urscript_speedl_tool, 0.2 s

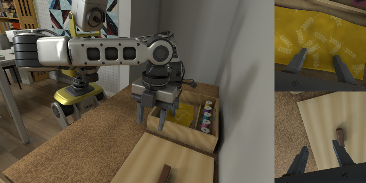R 52 274 351, 0 100 0, 89 0 -45, 55. L 208 400 623, 15 99 -7, -45 0 -89, 61. Base. Camera 1241, 2 44 90, 100 -5 0

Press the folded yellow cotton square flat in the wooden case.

speedl(in_tool([0.000, 0.000, 0.000, 0.00, 0.00, 0.00]), a=5) # right
rq_move(128) # right
speedl(in_tool([-0.004, 0.000, 0.007, 0.00, 0.00, 0.00]), a=5) # left
rq_move(114) # left
set_base([0.000, 0.000, 0.00])
